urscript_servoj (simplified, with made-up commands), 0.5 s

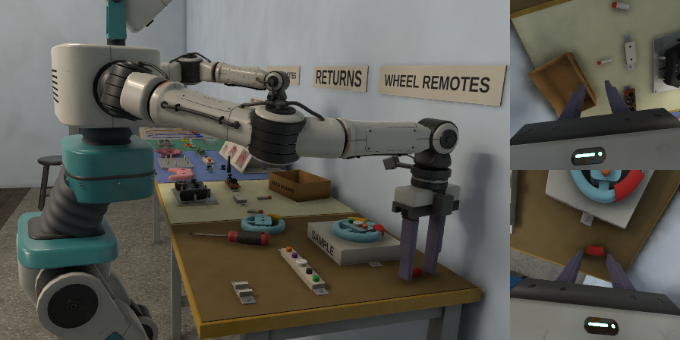R joints 71 57 -66 52 -103 90 -100, 520 -549 19, -1 0 -100, 100 5 -1, 57. L joints 99 14 -102 68 -78 84 -53, 548 70 95, 0 0 -100, -96 27 0, 48. Torso joints 312. Base. Camera -132 -1104 379, 45 86 -22, 89 -46 4
right: servoj([1.2390, 0.9947, -1.1490, 0.9031, -1.7967, 1.5745, -1.7474])
right: rq_move(142)
left: servoj([1.7291, 0.2426, -1.7782, 1.1907, -1.3641, 1.4746, -0.9197])
left: rq_move(159)
set_torso([0.312])
set_base([0.000, 0.000, 0.0000])

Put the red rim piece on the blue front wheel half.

right: servoj([1.2318, 0.9993, -1.1480, 0.9113, -1.7937, 1.5654, -1.7489])
right: rq_move(173)
set_base([0.000, 0.000, 0.0003])
